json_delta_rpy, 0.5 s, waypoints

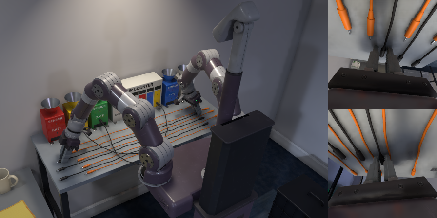R 452 -344 820, -16 -40 -90, 99 0 -17, 14. L 446 420 817, -1 40 -91, -100 0 1, 20. Base. Camera -716 739 1907, 67 -48 -57, -55 -83 7

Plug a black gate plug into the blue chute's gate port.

{"right": {"position": {"x": -1.7, "y": 0.2, "z": -4.7}, "rotation": {"roll": -0.1, "pitch": -9.0, "yaw": 0.0}, "grip": 0.15}, "left": {"position": {"x": -0.6, "y": -0.6, "z": -1.7}, "rotation": {"roll": -0.1, "pitch": 0.2, "yaw": -0.1}}, "base": {"forward": -0.1, "left": -0.1, "turn_left": 0.0}}
